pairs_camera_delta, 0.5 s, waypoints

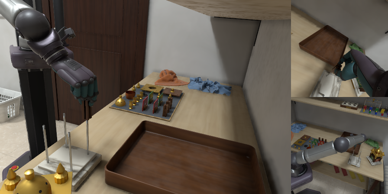R -173 13 607, -1 86 51, 94 18 -29, 5, tips 16 33 124, 16 62 125, 7 45 63, -10 43 56, -22 42 51. Camera 472, 8 -93 -37

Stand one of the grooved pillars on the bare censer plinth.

position x=-6 y=+66 z=+26 grip=-5 thumb thumb_x=+1 thumb_y=+17 thumb_z=-6 index index_x=+2 index_y=-15 index_z=-5 middle middle_x=+0 middle_y=+0 middle_z=+0 ring ring_x=+0 ring_y=+0 ring_z=+0 little little_x=+1 little_y=-1 little_z=+1
